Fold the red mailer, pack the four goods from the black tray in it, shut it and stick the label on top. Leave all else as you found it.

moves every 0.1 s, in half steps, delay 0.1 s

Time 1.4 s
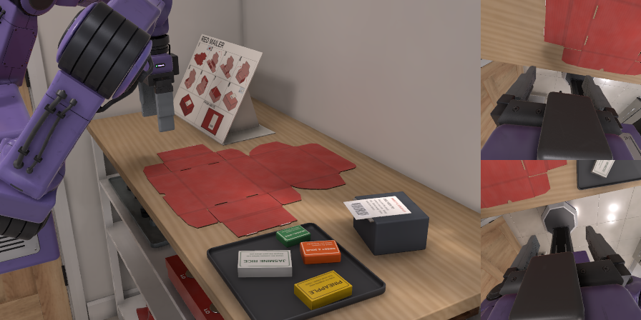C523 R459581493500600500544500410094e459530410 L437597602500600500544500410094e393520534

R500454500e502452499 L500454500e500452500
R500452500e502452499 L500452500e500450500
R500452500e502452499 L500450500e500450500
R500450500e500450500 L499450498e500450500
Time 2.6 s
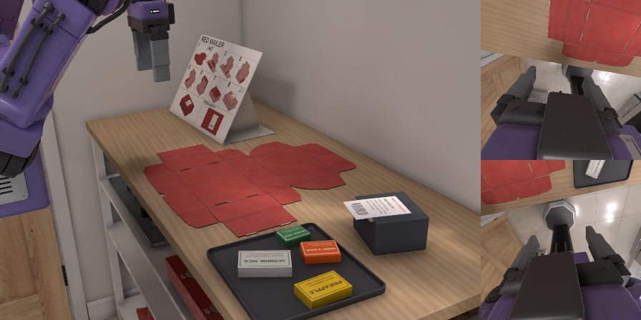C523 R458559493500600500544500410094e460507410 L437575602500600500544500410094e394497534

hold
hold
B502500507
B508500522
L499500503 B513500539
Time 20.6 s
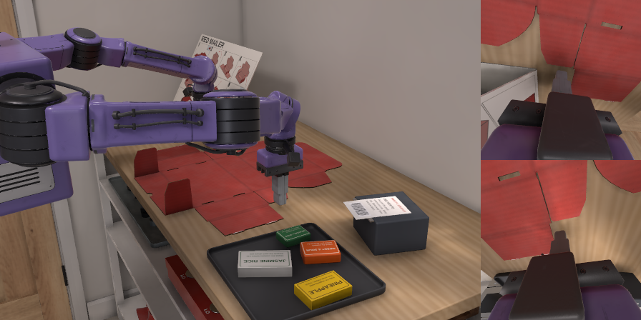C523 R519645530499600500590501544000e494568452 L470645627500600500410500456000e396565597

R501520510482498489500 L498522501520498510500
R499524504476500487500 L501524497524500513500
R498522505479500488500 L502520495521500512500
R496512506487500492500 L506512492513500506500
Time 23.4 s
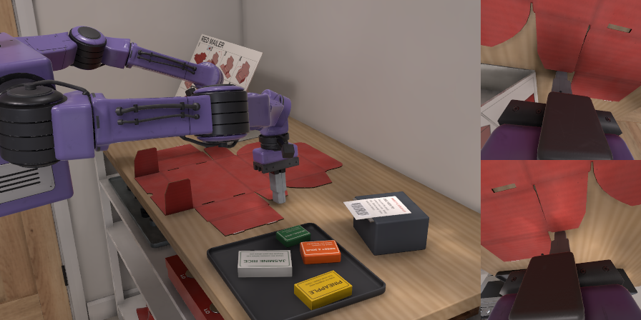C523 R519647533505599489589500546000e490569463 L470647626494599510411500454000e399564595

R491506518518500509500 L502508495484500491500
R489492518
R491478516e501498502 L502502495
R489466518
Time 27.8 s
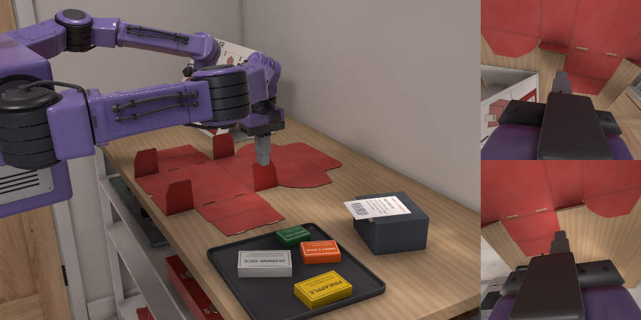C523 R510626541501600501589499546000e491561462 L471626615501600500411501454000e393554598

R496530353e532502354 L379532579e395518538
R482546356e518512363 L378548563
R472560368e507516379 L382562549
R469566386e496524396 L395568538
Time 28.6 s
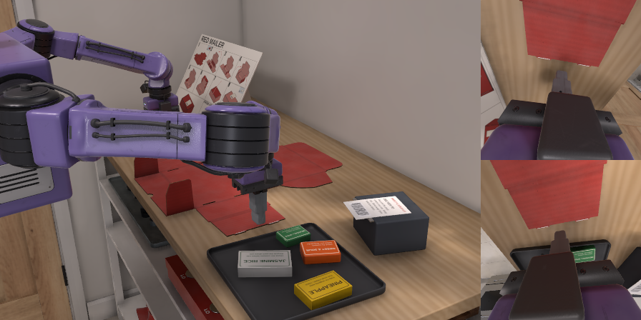C523 R505642502500600500589500546000e497564422 L438643633500600500411500454000e363560607

hold
hold
hold
hold
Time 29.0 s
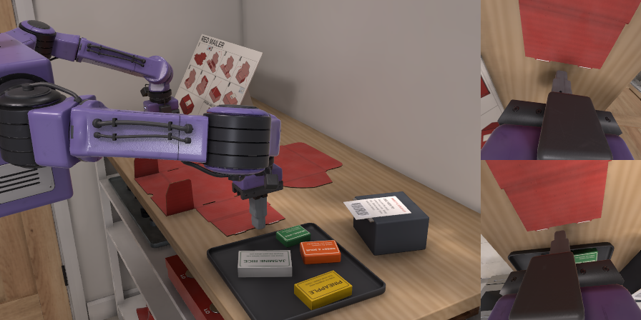C523 R505645502500600500589500546000e497565422 L438645633500600500411500454000e363561607

hold
R503512497490500495500 L501512496510500505500
R507522496480498490500 L499520490520498510500
R505526496475498488500 L498526488525498512500
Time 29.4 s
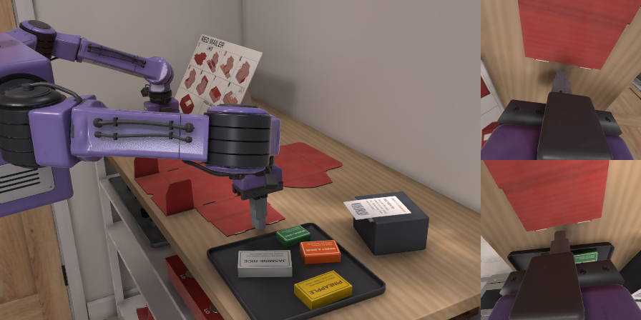C523 R506646502501600497589500546000e497565423 L438646633499600503411500454000e364561607

R501522504479500488500 L501522491521498512500
R496514508487500492500 L504514492513500508500
R494510513e499512522 L506510487
R489512518498500501500e499514522 L511512482501500502500
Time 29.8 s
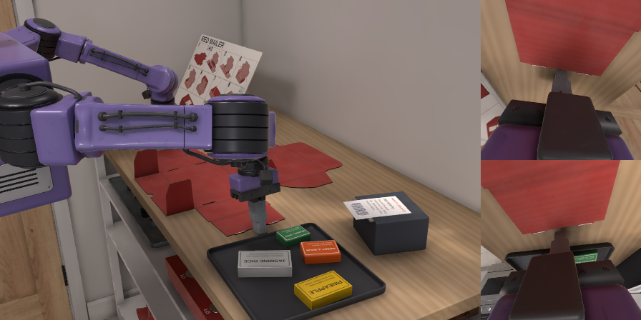C523 R506648502509598484589500546000e498564432 L438648632492598516412501453000e367560607

R487510524498500501500 L512510479501500502500
R490506520497500499500 L511506483501500502500
R493500515497500499500 L508500491501502504500
R493494515496500499500 L508492491503502503500
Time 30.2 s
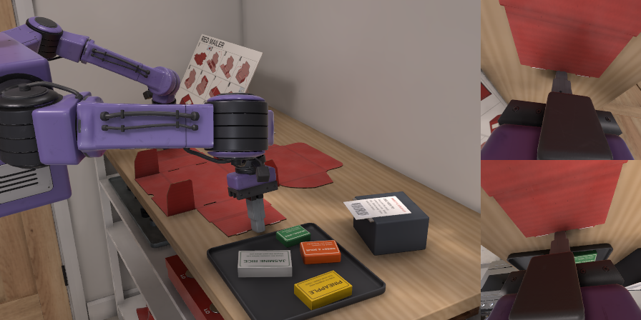C523 R505648503510598481589500547000e498565435 L438648630491598519412501453000e369559607

R493486515493500498500 L509484490508502506500
R493476515490500495500 L510478486511500507500
R488470515487500492500 L509472482513500508500
R489470517484500491500 L510472480515500507500
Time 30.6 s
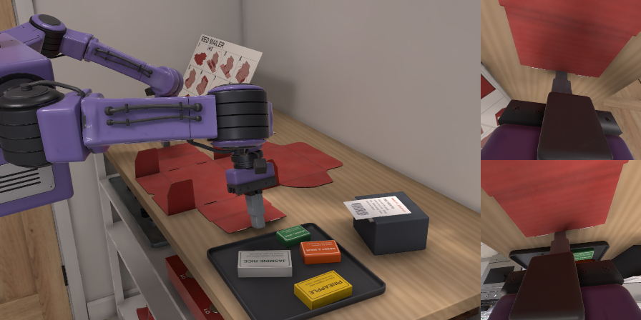C523 R505646504514595473589500547000e497563440 L438646630486595527412500453000e371557606

R488474519484500491500 L512476479515502507500e521488495
R489482518490500495500 L511486482510502505500e518494496
Le506498498
hold
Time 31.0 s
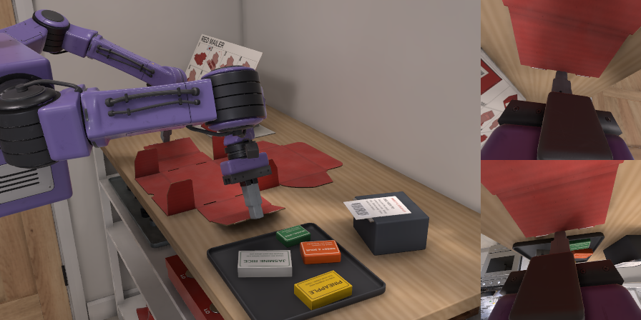C523 R505641504520590462589500547000e496558448 L439641629481590538412501453000e374555605

hold
L508504487493500498500
hold
hold
R495512504517500511500 L506514492482500491500
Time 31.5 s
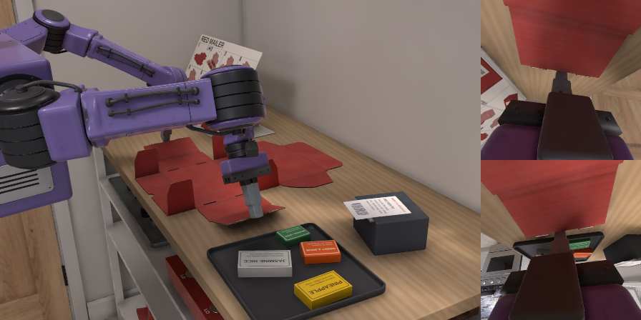C523 R505641505520590462589500547000e496558449 L439641629480590539412501453000e375554605

R499522498529500517500e515526433 L502524499470500485500
R502530493539500522500e514536406 L498532505459500480500e474514509
R503530490541500522500e509538402 L496530508457502479500e455528509
R502528493541500520500 L498528505461502478500
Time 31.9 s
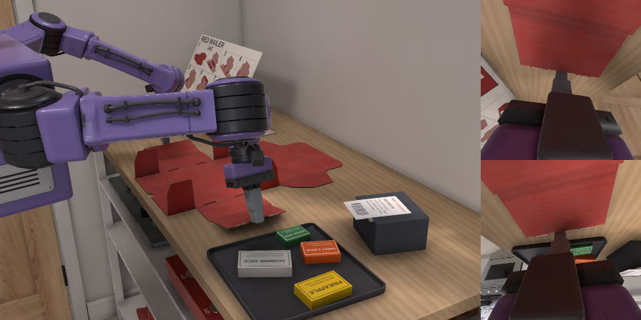C523 R505644504513596474589501547000e497562440 L438644630486596526412500453000e371556606

R501524497536500519500 L496524501465500478500
R494514508528500514500 L500516500473500484500
R493506515518500509500 L503508497482500489500
R491492516
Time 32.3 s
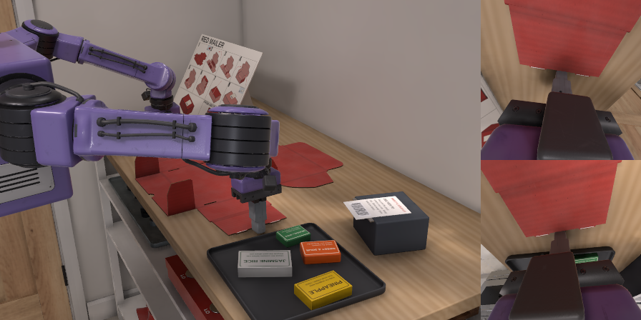C523 R505648503503600494588500547000e497567426 L438648631497600506412500453000e365561607

R491478518503500503500
R488464521
R485460524
R481456530e501490516
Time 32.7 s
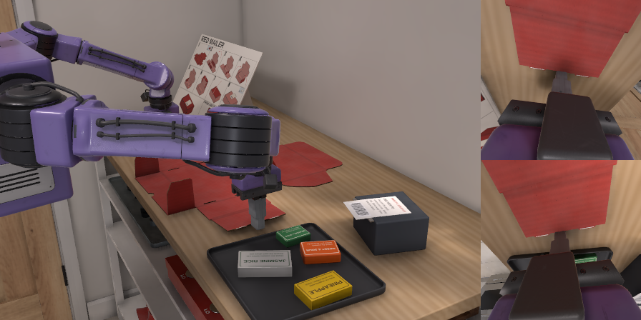C523 R505646505500600499589500546000e497566426 L438649632500600501412500453000e364561607

R478458535e501488516
R474454543e502488529
R473454545e502480531
R476452546
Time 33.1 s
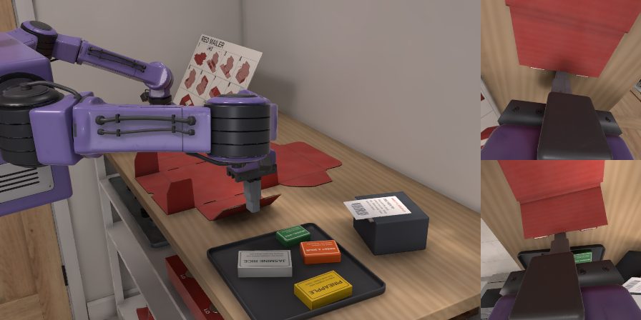C523 R502637509500600499588500547000e498563429 L438649631500600501412500453000e364561607

R477454544
R474454547
R469456553
R470464555
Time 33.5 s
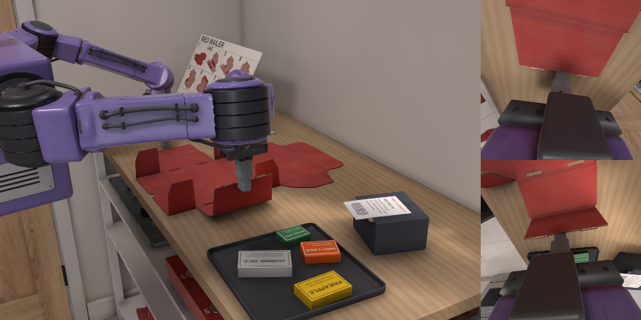C523 R498629518500600500588501547000e498558436 L438649630500600500412500453000e365561607

R470472555e492490551
R472482554e491496548
R472486554e489496548
R472492554e487496549
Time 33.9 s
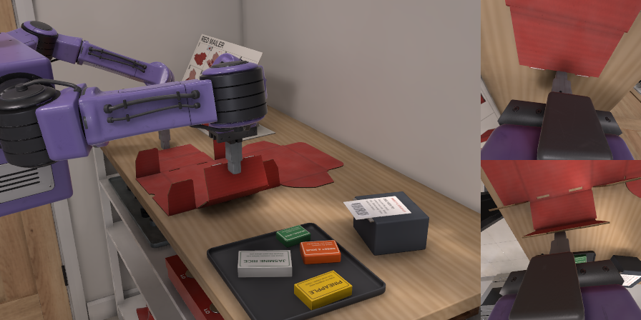C523 R492623528500600499588501547000e496555445 L439649630500600500412500453000e365561607

R471496552e486502551
R471502552
R474506549
R481508532
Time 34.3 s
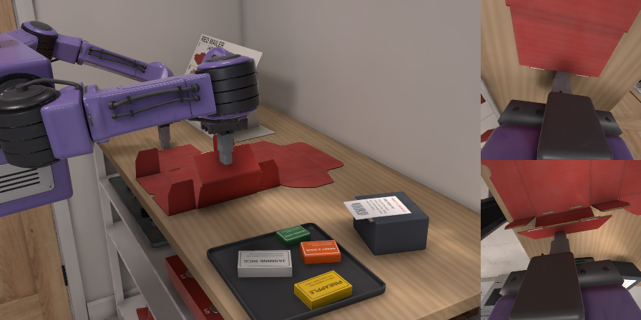C523 R487622537500600499588501547000e494555455 L439649630500600500412500453000e364561607

hold
R499502503
hold
hold
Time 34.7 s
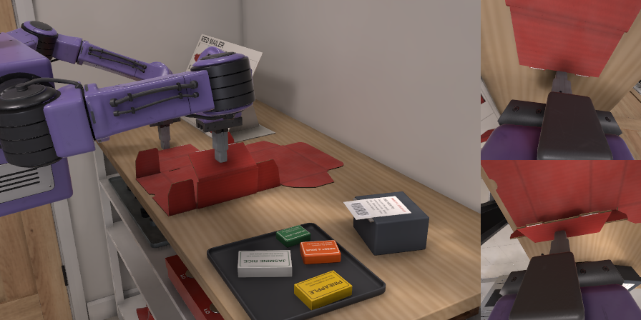C523 R485623542500600499588501547000e492555459 L439649630500600500412500453000e365561607

hold
R498460505
R493426515e491466511
R478428546e478470539
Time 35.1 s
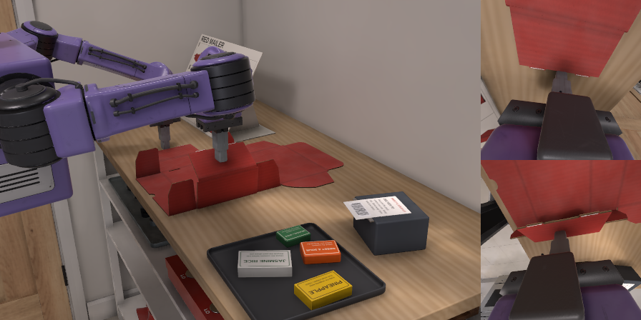C523 R485622542499600499588501547000e492554459 L439649630500600500412500453000e364561607

R460468573500500500521e463492570
R450512593505500502500e456514581
R448544596513500506540e461538571
R454570588521500512539e473556545
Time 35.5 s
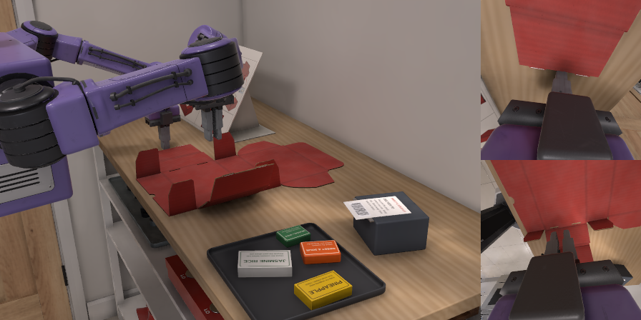C523 R479613553499600500588501547021e486551469 L439649630500600500412500453000e365561607

R457584578528500514540e484568529
R463592570530500515534e487574517
R465598565528500514500e482578517
R473600551520500508500e476570521
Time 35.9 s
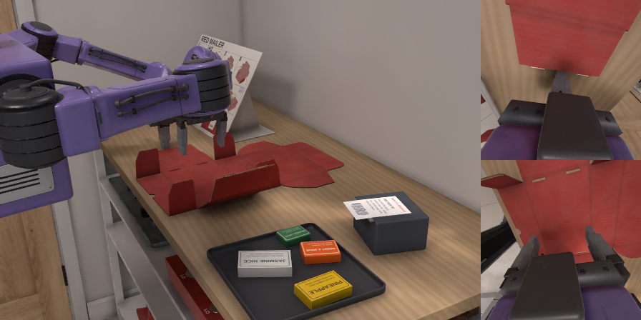C523 R471627568491599514588501547094e482563477 L438649630500600500412500453000e364562607

R481602536e469562526
R489588523e469550521
R492570513
R496540506 L502500493
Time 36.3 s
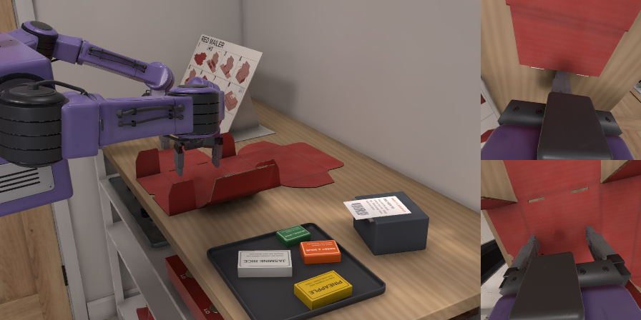C523 R467644576488597522588501547094e476574482 L439649630500600500412500453000e364561607

L506498487
R498518501 L510490486
L512478485
L514468480
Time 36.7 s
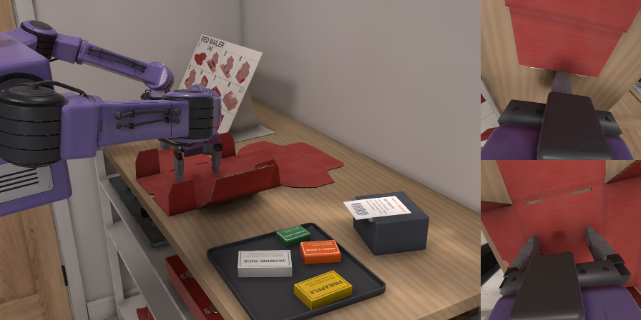C523 R467647576488597522588500547094e475576482 L438648630500600501412500453000e365561607

L516464473
L521462468
L524460464
R503502501500500500500 L499512511500500500500
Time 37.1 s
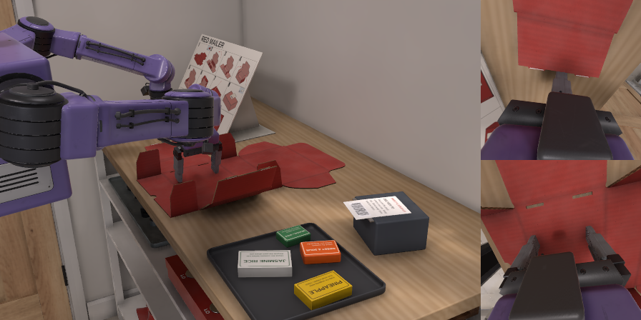C523 R467647576488597522588500547094e475576483 L440642627500600501412500453000e364558607

L494530519
hold
hold
hold
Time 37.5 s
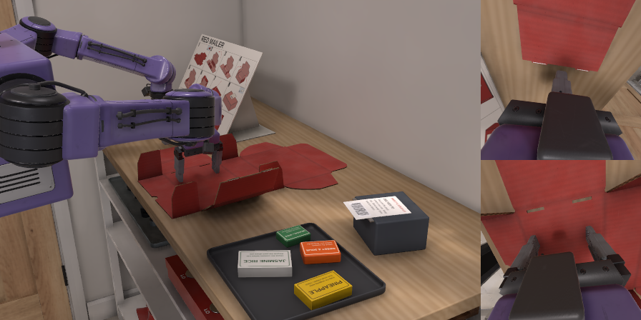C523 R467647577489597521588500547094e475575483 L440644628499600501412500453000e364558607

R506496492503500501500 L499502498
R513492487503498503500 L500508500
R518494483 L500514500
R513502483 L502512499498498501500
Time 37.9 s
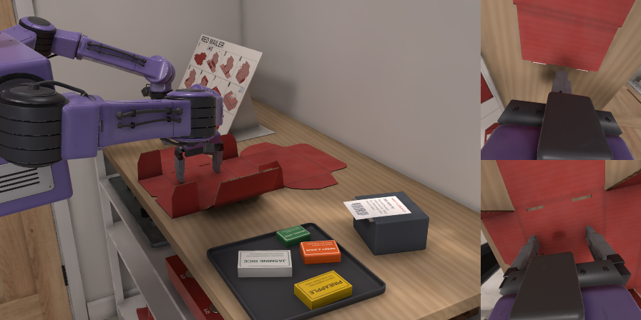C523 R468647575488597522588500547094e476575481 L440644628500600501412500453000e364558607

R508508487500500500500 L503512497
R504512492 L501512497
R501512497 L502514499499500498500
R500514500 L502512499
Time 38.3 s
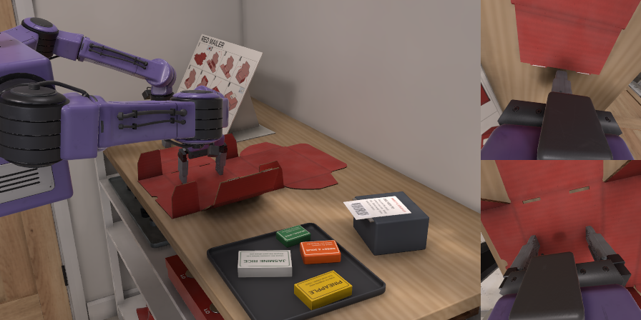C523 R470647573487596523588500548094e478575479 L440646628499600500412500452000e365559607

R500516500 L502508499
hold
hold
hold
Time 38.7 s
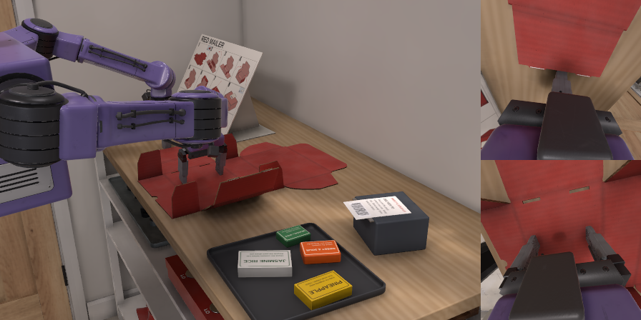C523 R470647573487596523588500548094e478575479 L440648627500600500412501452000e366560607

hold
hold
L503502503
hold
hold
L503502503
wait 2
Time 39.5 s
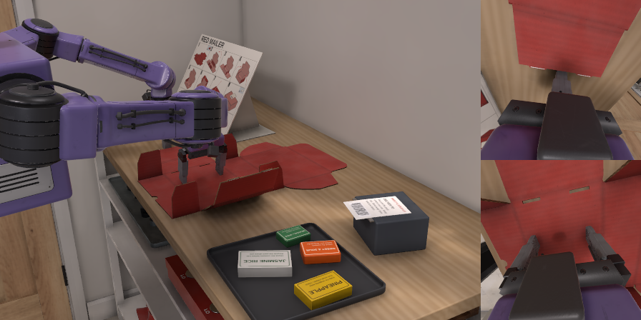C523 R470647573487596523588500548094e478575479 L440648628500600500412501452000e366560607

hold
L503506497
R500518500 L508508491
L509508489
L509502489
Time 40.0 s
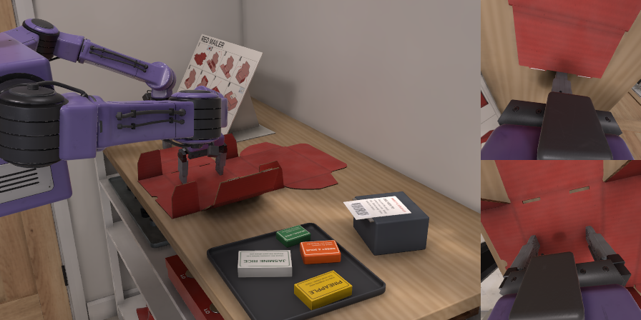C523 R470647573487596523588500548094e478575479 L441649627500600500412501452000e366560607

L510494486
L512482485
R500518500 L512474481e496498501
L514470480
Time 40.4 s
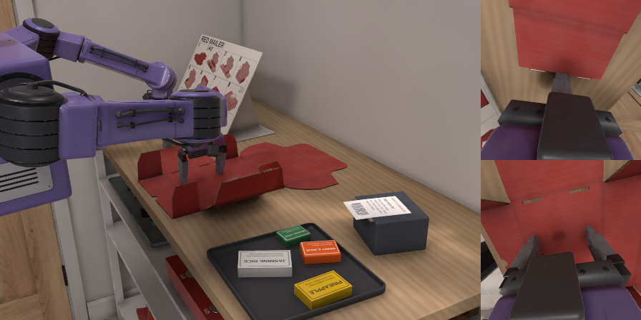C523 R470647573488597522588500548094e478575479 L441648626500600501412501452000e366559607

L516474478
L517476475
L520478472
L522476467
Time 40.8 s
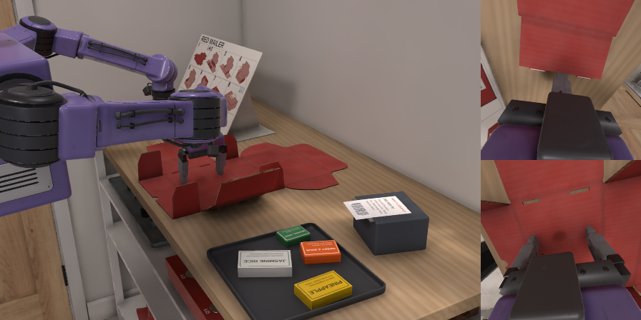C523 R470647573488597522588500548094e478575479 L442642624500600502412501452000e365558607

L524470460
L526460457
L526454459
L526454459
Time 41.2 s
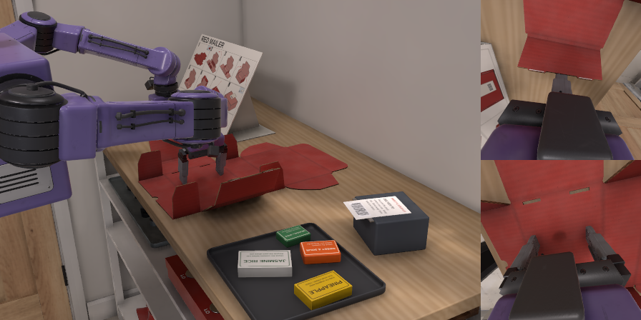C523 R470647573488597523588500548094e478575479 L445635618500600501412501453000e366555607

R499518503 L527456455
L531460449
L531466449e521486495
L531476449
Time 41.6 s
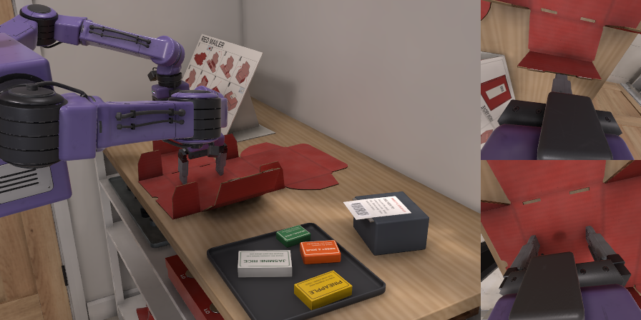C523 R470647573488597523588500548094e478575479 L450627609500600501412501452000e369550606

L532484451
L532488451
L531494449
L531500449
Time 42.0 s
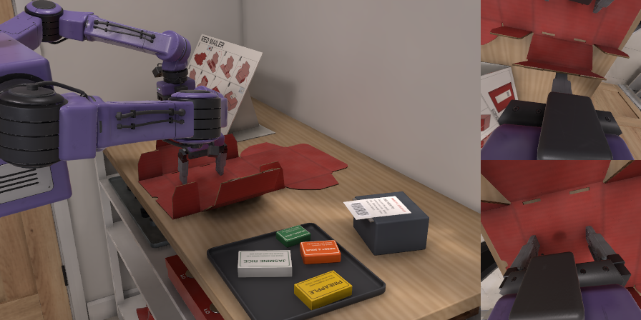C523 R470647573488597523588500548094e478575479 L455622600500600501412501452000e374548605

L532506451
R499518503 L531508455e535502490
L521508469
hold
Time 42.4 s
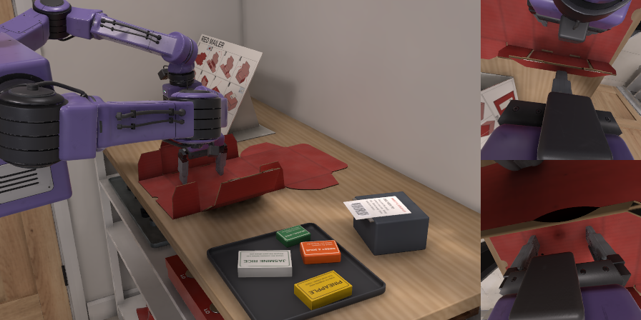C523 R470647573488597523588500548094e478575479 L460622590500600501412501452000e380546602

hold
hold
hold
hold
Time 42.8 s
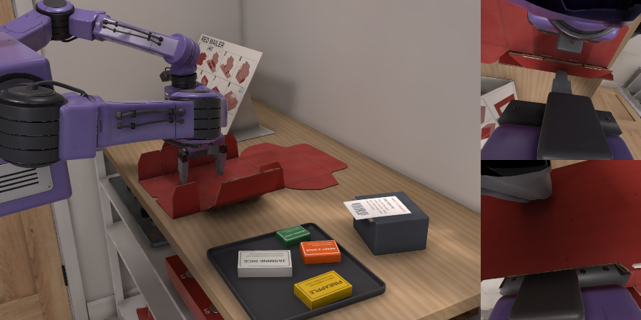C523 R470647573488597523588500548094e478575479 L461623588500600500412501452000e381547602

L503504503
L504506505
hold
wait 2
R499522503 L489462498500500500540
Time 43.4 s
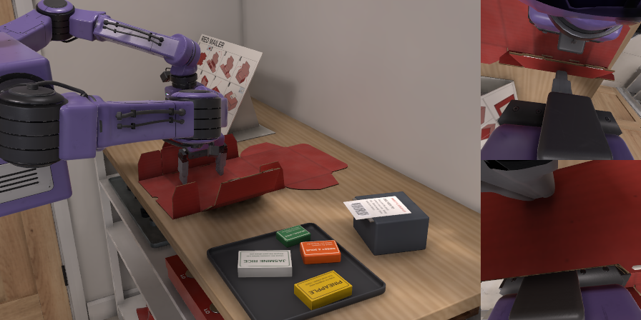C523 R470647573488597523588500548094e478575479 L462623589500600500412501452000e381547602

R499524503 L473428488500500500540
L443426475500498500540
L415464462498498501540e426486513
L400500454499500503540e415504517
